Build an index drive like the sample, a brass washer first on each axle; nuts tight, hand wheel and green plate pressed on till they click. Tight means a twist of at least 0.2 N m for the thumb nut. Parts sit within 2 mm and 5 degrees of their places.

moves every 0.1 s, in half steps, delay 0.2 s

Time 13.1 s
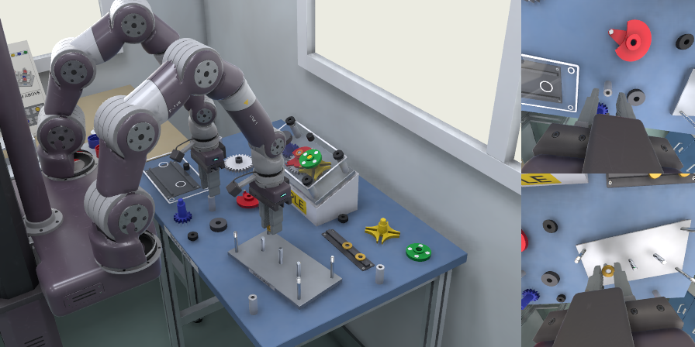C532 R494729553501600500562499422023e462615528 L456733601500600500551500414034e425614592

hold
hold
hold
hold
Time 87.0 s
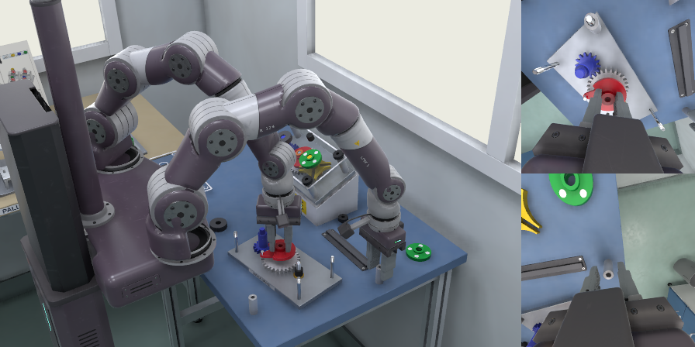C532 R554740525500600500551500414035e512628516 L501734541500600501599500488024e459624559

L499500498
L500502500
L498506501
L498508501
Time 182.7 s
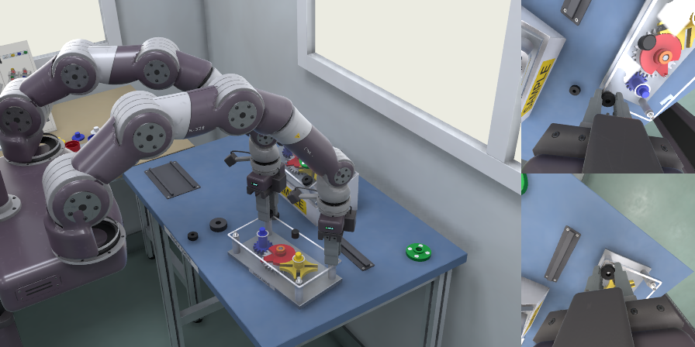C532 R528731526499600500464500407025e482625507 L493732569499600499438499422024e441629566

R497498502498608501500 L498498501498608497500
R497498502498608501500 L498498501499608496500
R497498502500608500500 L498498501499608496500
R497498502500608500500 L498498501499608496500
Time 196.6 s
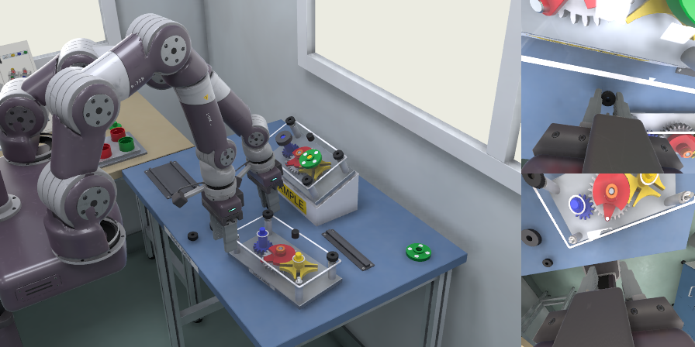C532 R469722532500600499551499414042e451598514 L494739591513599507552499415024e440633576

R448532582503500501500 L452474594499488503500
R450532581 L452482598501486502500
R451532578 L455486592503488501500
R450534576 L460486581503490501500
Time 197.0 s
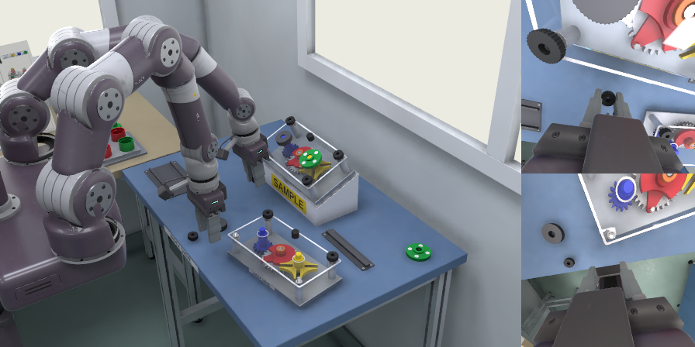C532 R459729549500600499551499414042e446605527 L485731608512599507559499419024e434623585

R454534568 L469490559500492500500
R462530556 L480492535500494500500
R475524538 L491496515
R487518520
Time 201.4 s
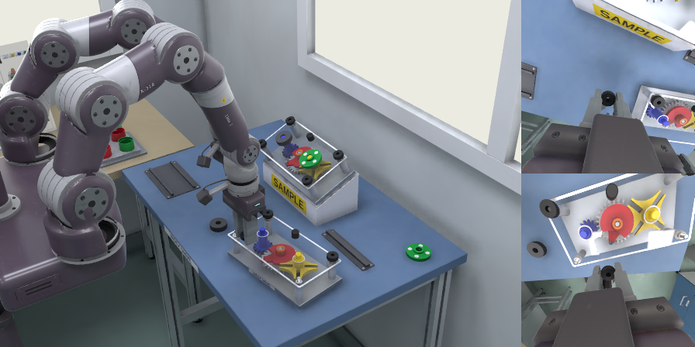C532 R484722533499600501559501419025e457603514 L476724587512599510565500424024e429611575

R576494426499494498500 L493492395
R571498430497494499500 L493496402
R562504438 L493498413
R545506459498498497500 L495502441
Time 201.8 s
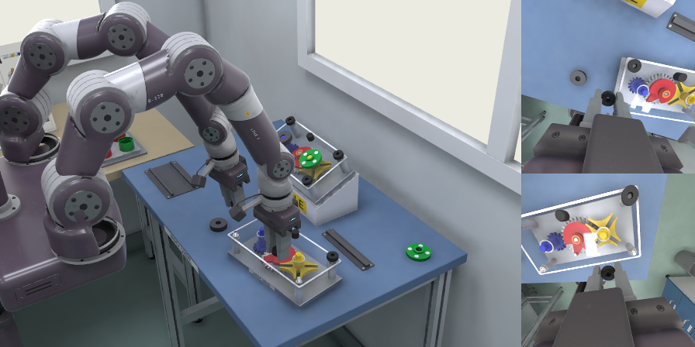C532 R501721518499600501563501422025e466604504 L475722564511599510565500424024e428608561

R525508476 L497506466498500501500
R511504491499498498500 L497504485
R501500497
hold
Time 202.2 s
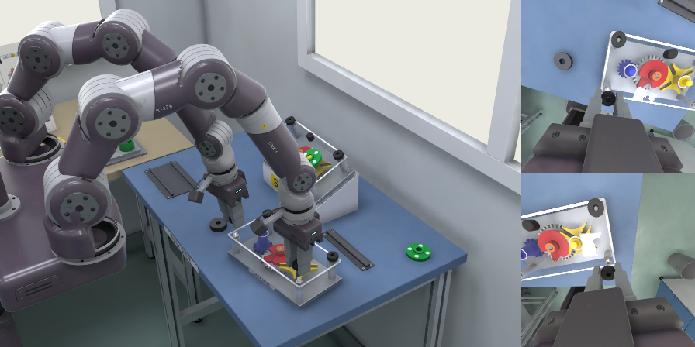C532 R509723509500600500564500423025e471607498 L474723552511599509565500424024e428609552

hold
hold
hold
R497498502 L497498502
R496498505 L495498503
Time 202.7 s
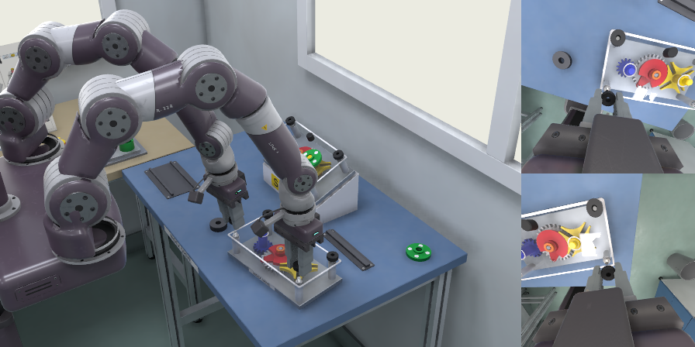C532 R509723509500600500565500424025e472608498 L474723552511599509565500424024e428609552

hold
hold
L498498501
hold
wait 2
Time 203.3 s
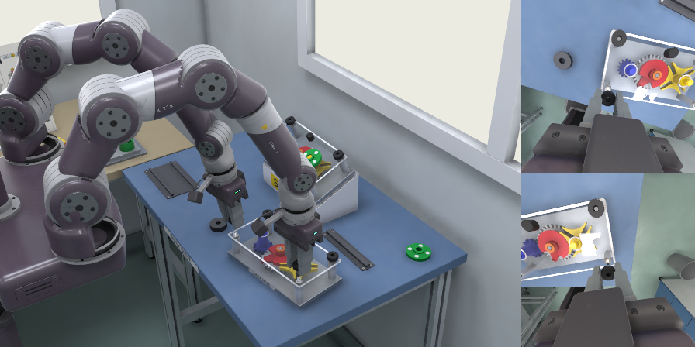C532 R509723510500600500565500424025e472608498 L474723553511599509565500424024e428609552

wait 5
R498510501 L497512499
R497522502 L497524499
R497526502500500500500 L499526498
R497522499 L497522499
R497516499500500500500 L497516499
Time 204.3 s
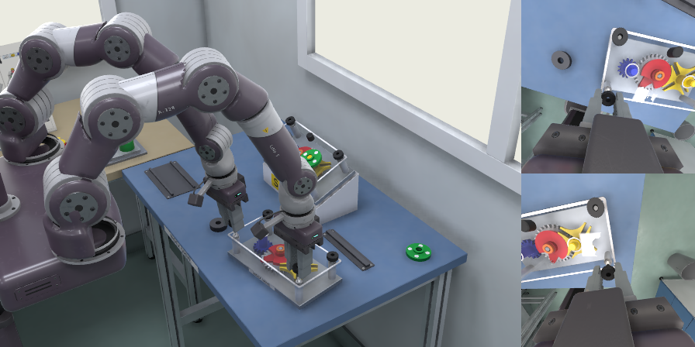C532 R509725510500600500565500424025e473610498 L474726552511599509565500424024e429611552

R496512501 L496512501
L497506502
L498500501498500501500
hold
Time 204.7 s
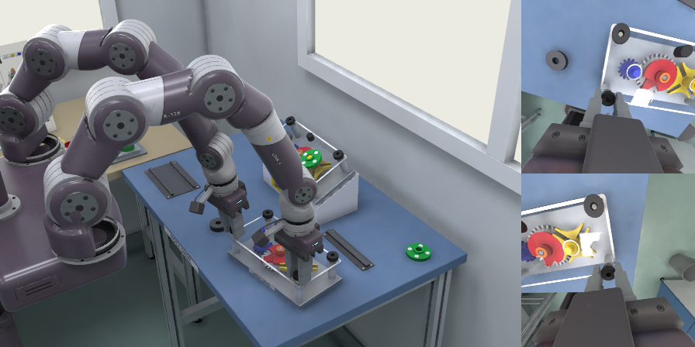C532 R509730510499600500565500424025e474613499 L474730552511599509565500424024e430614552

hold
L498500501500500500512
hold
hold
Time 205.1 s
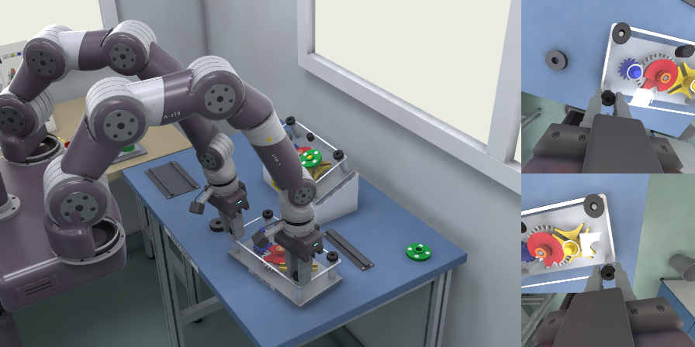C532 R509730510499600500565501424025e475613499 L474731552510599508565500424024e431614552

L497498499498500501500
L497498499496500505500
L498498501496500508500
L498496501494500509500
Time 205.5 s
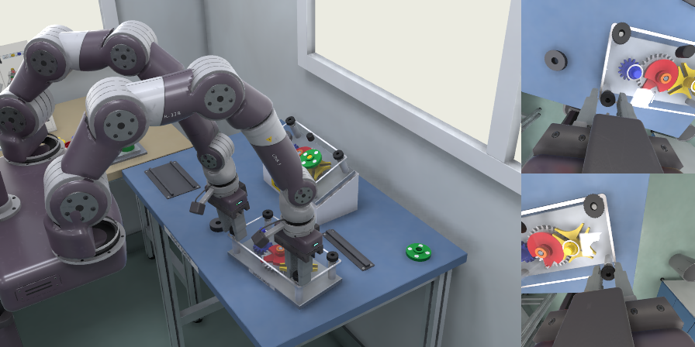C532 R509730510499600500565501424025e474613499 L474731552510599508565500424036e431615552

L497498502492500510500
L498498501491500508500
L498498501493500507500
L498496501496500505500
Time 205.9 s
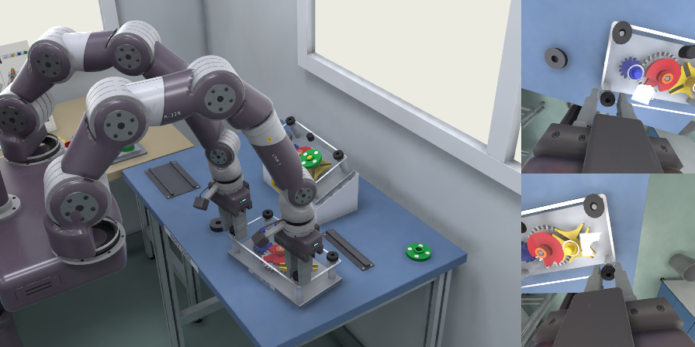C532 R509730510499600500565501424025e474613499 L474731552503600504565501424036e433616554

hold
hold
L497498499500500500463
hold
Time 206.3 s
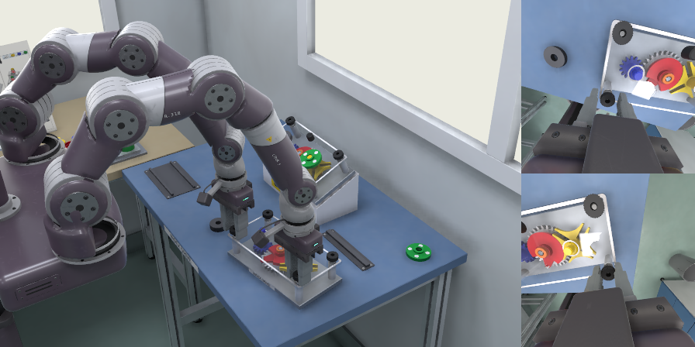C532 R509730510499600500565501424025e474613499 L474730553499600500565501424036e433616555

hold
hold
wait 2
R497500499500540500500 L498500501499546498500
R497500499500582500500 L498500501499592498500
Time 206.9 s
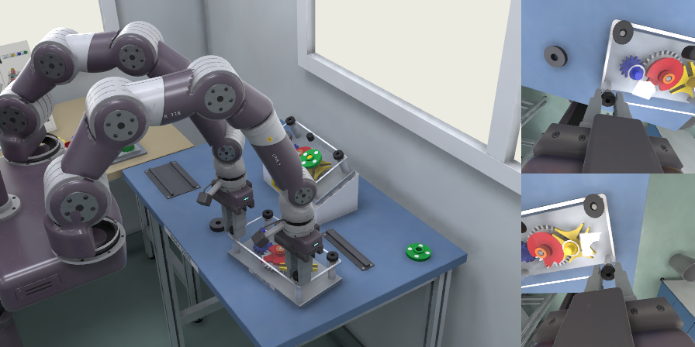C532 R509730510499600500565500424025e474613499 L474730553499600500565501424024e433616555

R497500499500596500500 L498500501499606498500
R497500499500596500500 L498500501499606498500
R497500499500596500500 L498500501497606499500
R497500499498598501500 L498500501497608499500
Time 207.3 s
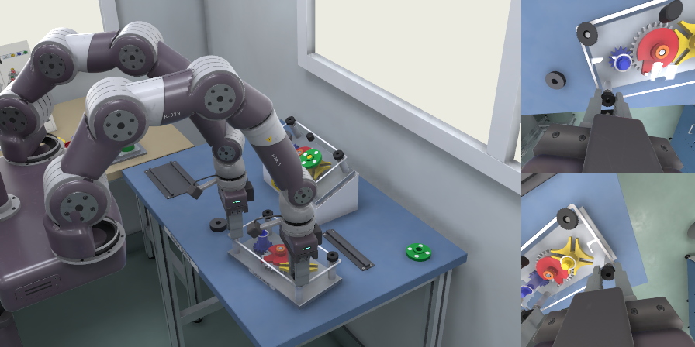C532 R509730510500600500521500402025e475613499 L474730553499600500515500401024e434616555

R497500499498598501500 L498500501497608499500
R497500499500596500500 L498500501497606499500
R497500499500596500500 L498500501497606499500
R497500499500598500500 L498498501497606499500
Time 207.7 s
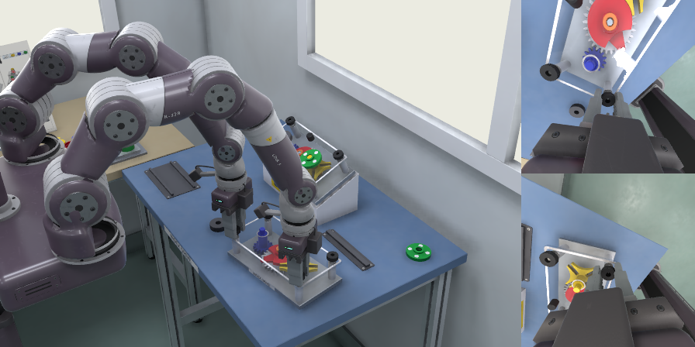C532 R509730510500600500450500413025e475613499 L474731552499600500438499422024e434617555

R498500501500598500500 L498498501498606501500
R498500501500596500500 L498498501500608500500
R498500501500596500500 L498500501500608500500
R498500501500598500500 L498500501499606498500
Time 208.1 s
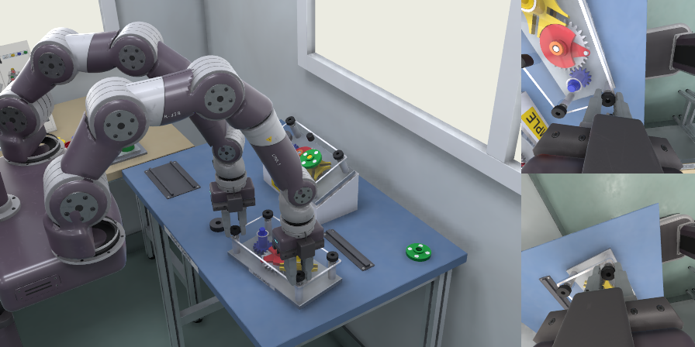C532 R509730510500600500405500470025e475613499 L474731552499600500400499492024e433617555

R498500501501598502500 L498498501497606499500
R498500501501596502500 L498498501498608501500
R498500501500596500500 L498498501499608498500
R498500501500590500500 L498498501499600498500
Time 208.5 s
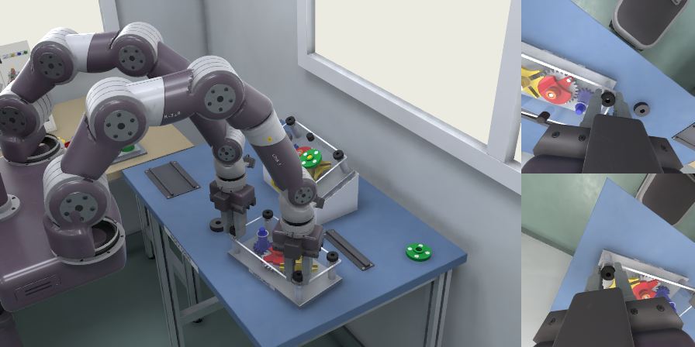C532 R509730510499600500409500542025e475613499 L474731552499600500426499568024e434617555

R498498501500556500500 L498498501499560498500
R498500501500520500511 L498498501499520498512
hold
hold
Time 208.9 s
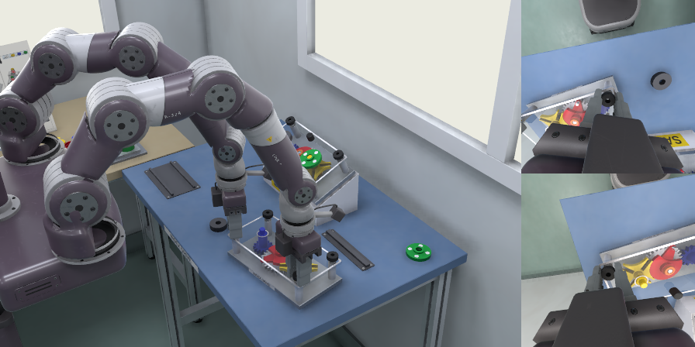C532 R509730510499600500449500586025e475613499 L474731552498600500485499599024e433617555

hold
R497496499500492500500 L497498499500492500500
R497496499500454500500 L497498499500454500500
R498498501500412500500 L497500499500412500500
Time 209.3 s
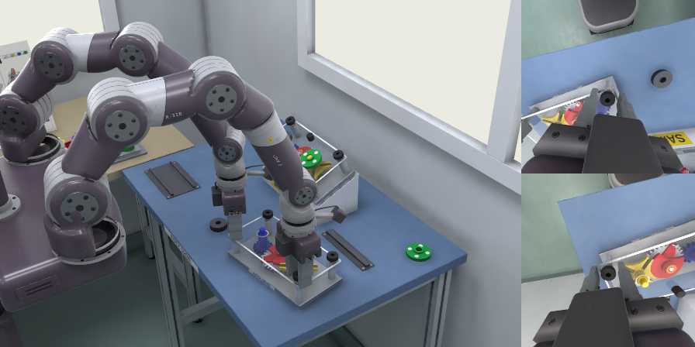C532 R509730510499600500450500587036e475613499 L474731553499600500486500599036e433617555

R498498501500394500500 L498500501500396500500
R498498501500392500500 L498498501501392502500
R497498499502392499500 L498498501501392502500
R497498499502392499500 L497498499500392500500
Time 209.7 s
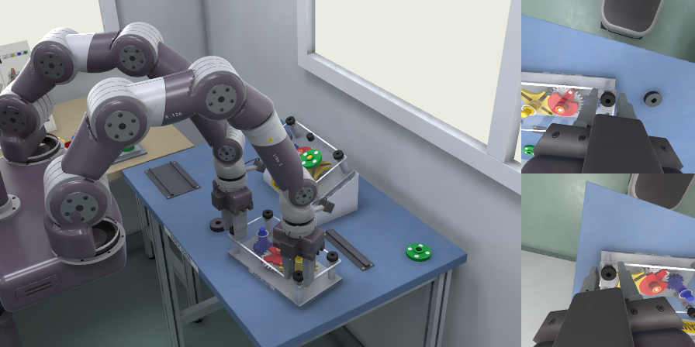C532 R509730510499600500412499547036e475613499 L474731552499600500436499577036e433617555

R498498501500392500500 L497498499502392499500
R497498502500392500500 L497498502503392501500
R497498502500392500500 L498498501501392502500
R497498499500392500500 L498498501500392500500
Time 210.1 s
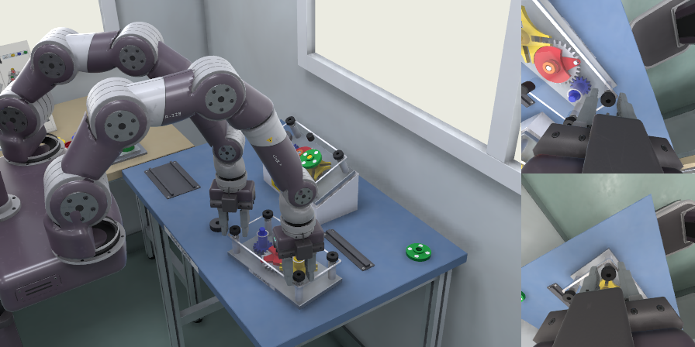C532 R509730510499600500406499466036e475613499 L474731552499600500400499504036e433617555

R497496499500392500500 L497498499500392500500
R497496499500394500500 L497498499500392500500
R498498501500392500500 L498498501500392500500
R498498501500392500500 L498500501500392500500
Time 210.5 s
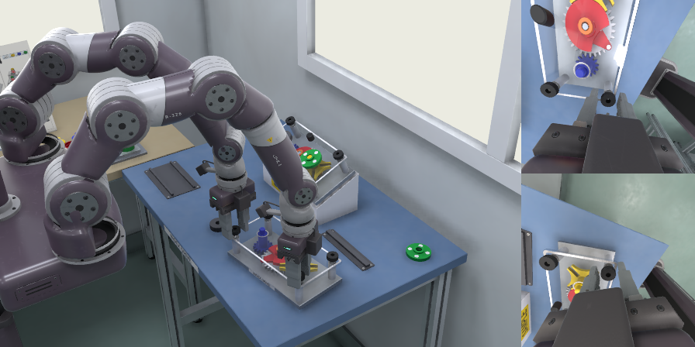C532 R509730510499600500462500408036e475613499 L474731552499600500430499429036e433617555

R498498501500392500500 L498500501500392500500
R497498499500392500500 L497498499500392500500
R497498499500392500500 L496498501501392502500
R497498499500392500500 L496498501501394502500
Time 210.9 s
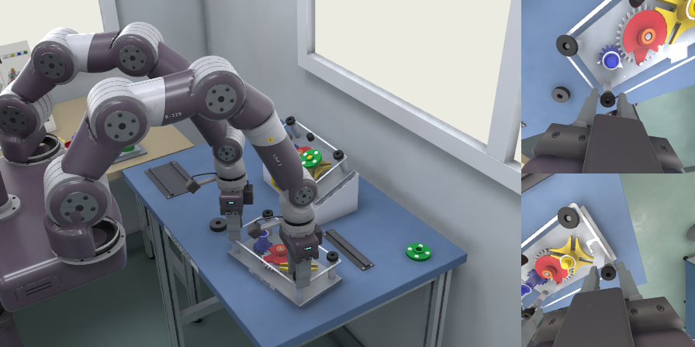C532 R509730510499600500542501409036e475613499 L474731553499600500505500400036e434617555

R498498501502392499500 L498498501500394500500
R498498501502392499500 L498498501500392500500
R496498501499392498500 L498498501502392499500
R496498501499392498500 L497498499502392499500
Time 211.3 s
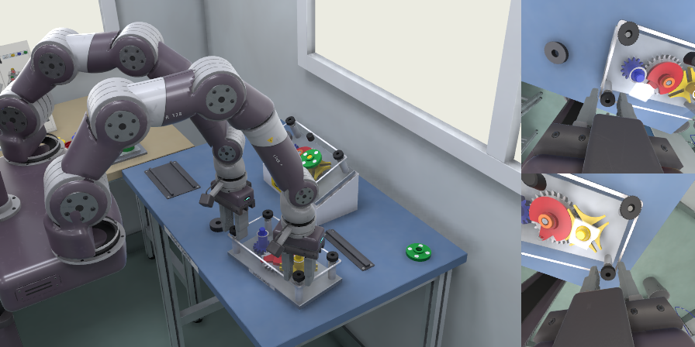C532 R509730510499600500596501471036e475613499 L474731553499600500577501436036e434617555

R498498501500392500500 L497498499500392500500
R498498501500392500500 L498498501500392500500
R498498501502392499500 L498498501500392500500
R497496499502394499500 L497498499500392500500
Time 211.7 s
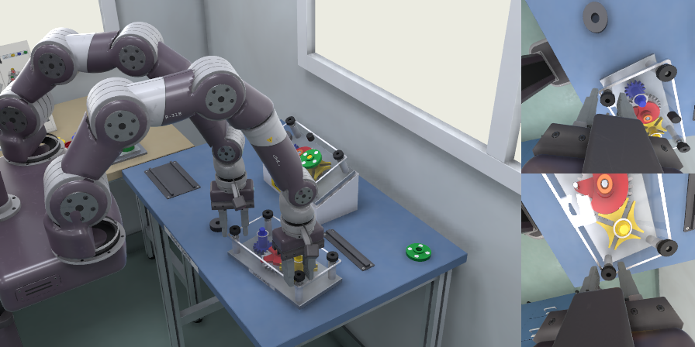C532 R509730510499600500586501551036e475613499 L474731552499600500599501514036e434617555

R497496499500394500500 L496498501500392500500
R497498499500400500500 L497498502503400501500
R498498501500438500500 L498498501503438501500
R498498501502478499500 L497498499500480500500
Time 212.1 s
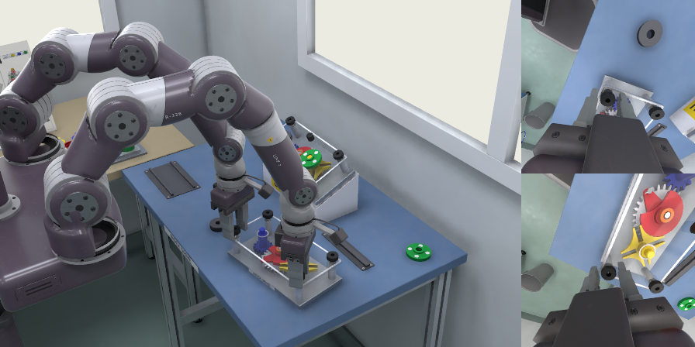C532 R509730510499600500521500598036e475613499 L474731552499600500556501583036e434617555

hold
hold
hold
R498498501499502498464 L498500501500500500464
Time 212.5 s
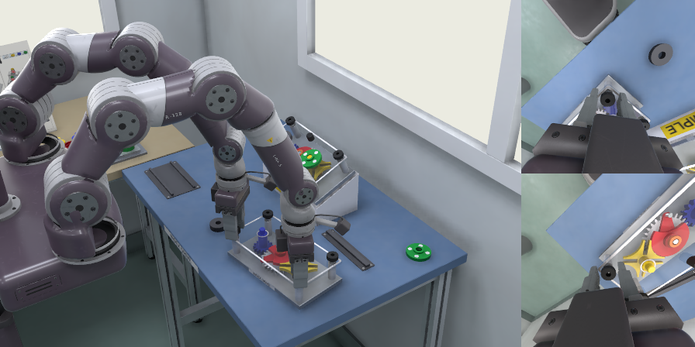C532 R509730510499600501492499600036e475613499 L474731553498600500531500595036e434617555

hold
R497498499500500500500
hold
hold
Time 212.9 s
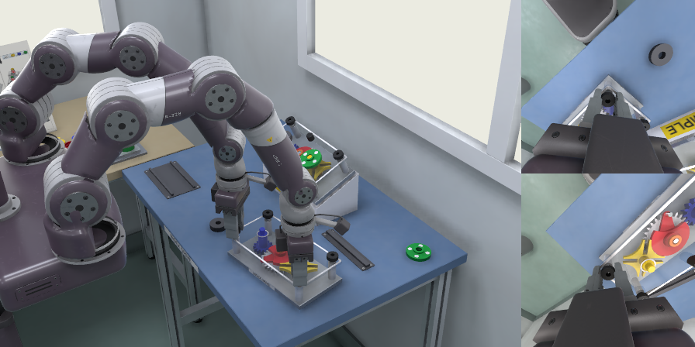C532 R509730510499600500493500600025e475613499 L474731553498600500531500595025e434617555

hold
R497498499500546500500 L498498501499546498500
R497498499498592501500 L498498501499592498500
R497498499498606501500 L498498501499608498500
R496498501500608500500 L498498501499608498500
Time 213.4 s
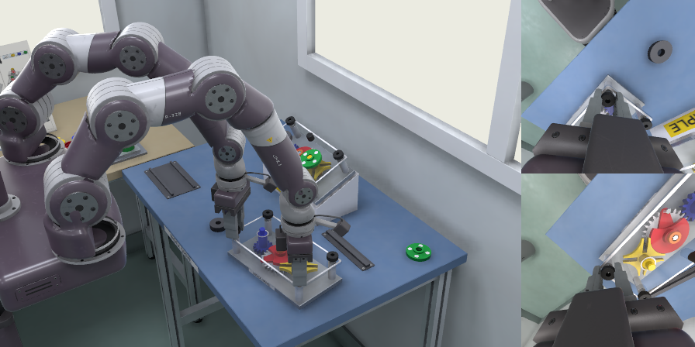C532 R509730510499600500507500600025e475613499 L474731553498600500544500590024e434617555

R496498501500608500500 L498498501497608499500
R497498502498608501500 L498498501497608499500
R498498501498608501500 L498498501497608499500
R498498501500608500500 L498498501497608499500
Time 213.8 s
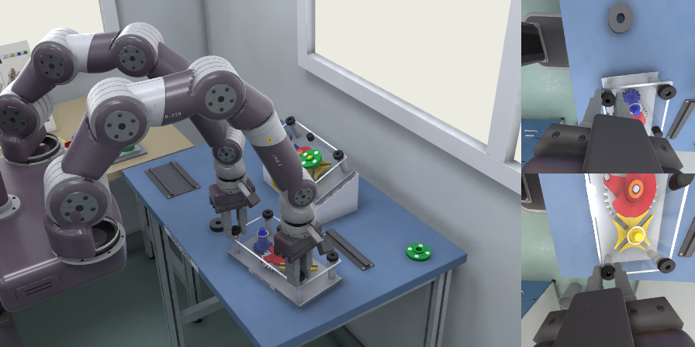C532 R509730510500600500578500562025e475613499 L474731553499600501596501528024e434617555

R498498501500608500500 L498498501499608498500
R498498501501608502500 L498498501500608500500
R498498501501608502500 L498498501500608500500
R498498501501608502500 L498498501499608498500
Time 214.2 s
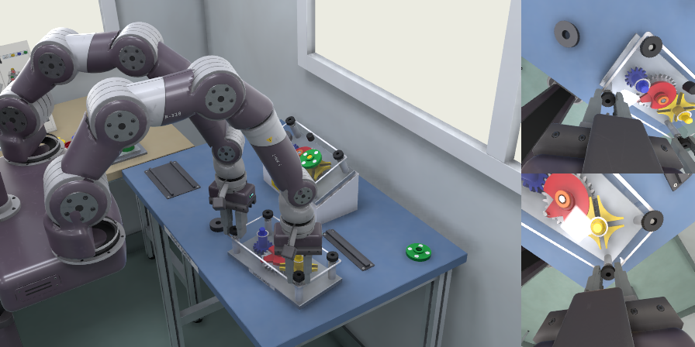C532 R509730510500600500599500484024e475613499 L474731552499600500585501448024e433617555

R498498501500608500500 L498498501497608499500
R498498501500608500500 L498498501497608499500
R498498501501608502500 L498498501499608498500
R498498501500608500500 L498498501499608498500
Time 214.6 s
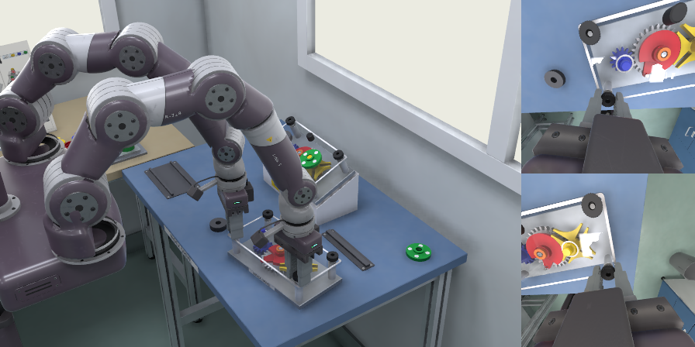C532 R509730510500600500555500416024e475613499 L474731553499600500519500402024e434617555

R498498501500608500500 L498498501497608499500
R498498501500608500500 L498498501497608499500
R498498501500608500500 L498498501497608499500
R498498501500608500500 L498498501498608501500
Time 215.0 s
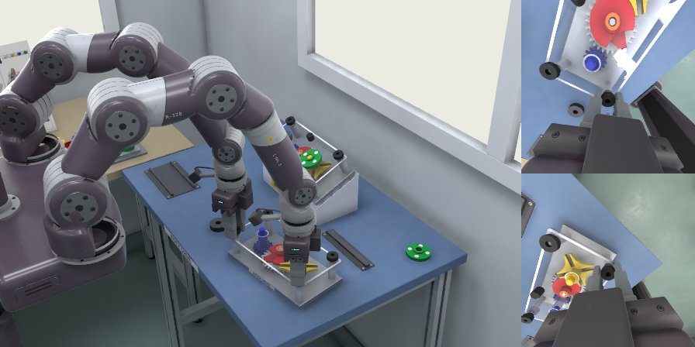C532 R509730510499600500475500403024e475613499 L474731553499600500440500420024e433617555

R497498499500608500500 L498498501498608501500
R497498499500608500500 L498498501498608501500
R497498499500608500500 L498498501498608501500
R497498499500608500500 L498498501498608501500
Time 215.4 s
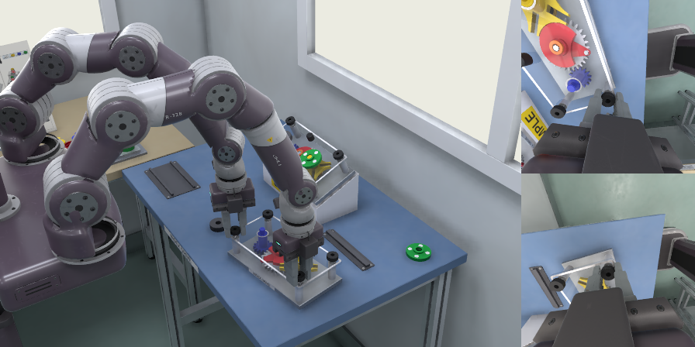C532 R509730510499600500411499454024e475613499 L474731553499600500400499491024e433617555

R497498499498608501500 L498498501498608501500
R497498499498608501500 L498498501499608498500
R497498499500608500500 L498498501499608498500
R497498499500600500500 L498498501499600498500
